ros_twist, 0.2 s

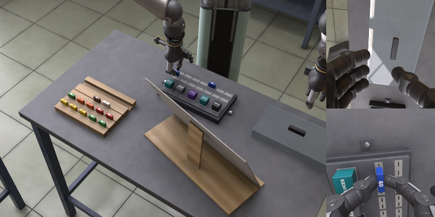R 370 -188 935, -8 3 -100, -88 47 9, 2, tips 0 -11 144, 23 78 145, 0 9 146, -23 78 145. L 587 278 1055, -6 3 -100, 89 -45 -7, 29, tips 0 24 145, 23 -23 147, 0 -23 147, -23 -23 147. Base. Camera 1553 -99 2075, -65 -8 -76, -11 99 -1

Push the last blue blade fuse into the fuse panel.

right_twist: {linear: {x: -0.003, y: -0.002, z: -0.025}, angular: {x: 0.00, y: 0.00, z: 0.00}}
right_gripper: {position: 0.000}
right_thumb: {thumb_x: 0.000, thumb_y: 0.000, thumb_z: 0.000}
right_index: {index_x: 0.000, index_y: 0.000, index_z: 0.000}
right_middle: {middle_x: 0.000, middle_y: 0.000, middle_z: 0.000}
right_ring: {ring_x: 0.000, ring_y: 0.000, ring_z: 0.000}
left_twist: {linear: {x: 0.000, y: 0.000, z: 0.000}, angular: {x: 0.00, y: 0.00, z: 0.00}}
left_gripper: {position: 0.030}
left_thumb: {thumb_x: 0.000, thumb_y: 0.000, thumb_z: 0.000}
left_index: {index_x: 0.000, index_y: 0.000, index_z: 0.000}
left_middle: {middle_x: 0.000, middle_y: 0.000, middle_z: 0.000}
left_ring: {ring_x: 0.000, ring_y: 0.000, ring_z: 0.000}
cmd_vel: {linear: {x: 0.000, y: 0.000}, angular: {z: 0.00}}
